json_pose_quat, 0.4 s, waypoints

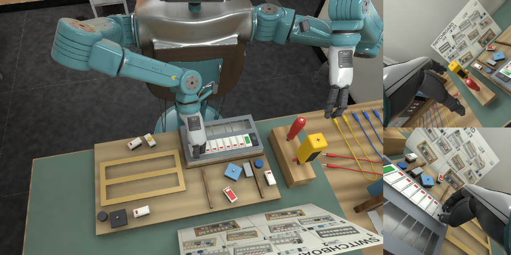R 455 -23 90, 0 0 -100, 100 9 0, 13, tips 15 34 123, 21 61 125, 4 63 125. L 431 309 279, 0 0 -100, -100 0 0, 96, tips 15 12 123, 21 -106 124, 4 -106 125. Camera 842 -78 854, -51 5 -86, 9 100 0
{"right": {"position": [0.455, -0.023, 0.090], "rotation": [0.001, 0.675, 0.738, -0.002], "gripper": 0.013, "thumb": [0.015, 0.034, 0.123], "index": [0.021, 0.061, 0.125], "middle": [0.004, 0.063, 0.125]}, "left": {"position": [0.431, 0.309, 0.279], "rotation": [0.000, 0.707, -0.707, 0.000], "gripper": 0.096, "thumb": [0.015, 0.012, 0.123], "index": [0.021, -0.106, 0.124], "middle": [0.004, -0.106, 0.125]}}

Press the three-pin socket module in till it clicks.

{"right": {"position": [0.455, -0.023, 0.079], "gripper": 0.022, "thumb": [0.016, 0.027, 0.125], "index": [0.021, 0.066, 0.126], "middle": [0.004, 0.064, 0.125]}, "left": {"position": [0.432, 0.309, 0.279]}}
